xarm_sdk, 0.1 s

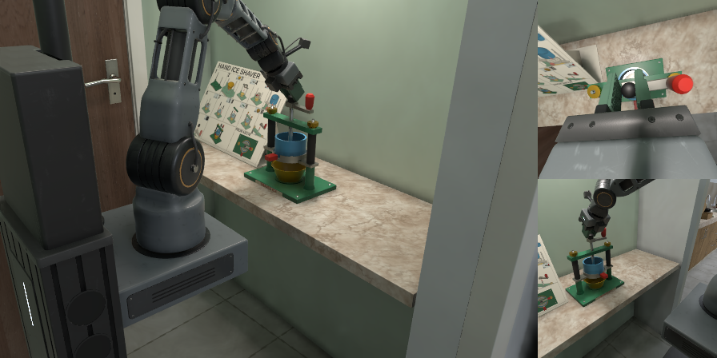R 565 180 274, 65 0 -76, -1 -100 0, 23. Base. Camera -356 -777 591, 60 69 -40, 76 -65 2
arm.set_servo_cartesian([564.5, 180.1, 274.4, -179.8, -40.4, -0.7])
arm.set_gripper_position(208)
base.move(0.0, 0.0, 0.0)

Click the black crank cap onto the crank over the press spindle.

arm.set_servo_cartesian([564.0, 179.4, 273.3, -179.8, -40.4, -1.2])
arm.set_gripper_position(1)
